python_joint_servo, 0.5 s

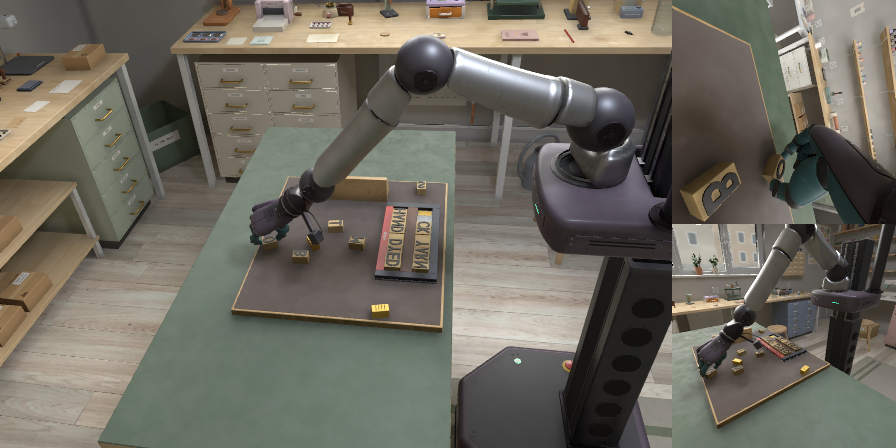R joints -11 68 -11 75 25 -8 -52, 740 11 46, 22 -45 -86, 90 44 0, 17, tips 15 25 124, 15 70 125, 7 43 70, -10 40 62, -21 40 56. Torso joints 778. Base. Camera 336 1000 901, 18 -77 -62, -98 -18 -7
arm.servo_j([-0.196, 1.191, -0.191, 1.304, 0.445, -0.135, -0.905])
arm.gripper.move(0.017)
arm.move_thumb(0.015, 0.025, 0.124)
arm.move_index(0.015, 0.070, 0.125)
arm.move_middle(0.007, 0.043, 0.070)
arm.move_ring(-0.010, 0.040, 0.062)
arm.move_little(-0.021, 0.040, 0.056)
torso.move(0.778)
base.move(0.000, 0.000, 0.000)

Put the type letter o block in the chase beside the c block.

arm.servo_j([-0.237, 1.037, -0.236, 1.511, 0.470, -0.163, -0.876])
arm.gripper.move(0.002)
arm.move_thumb(0.016, 0.038, 0.121)
arm.move_index(0.017, 0.056, 0.122)
arm.move_middle(0.007, 0.043, 0.066)
arm.move_ring(-0.010, 0.041, 0.057)
arm.move_little(-0.021, 0.040, 0.052)
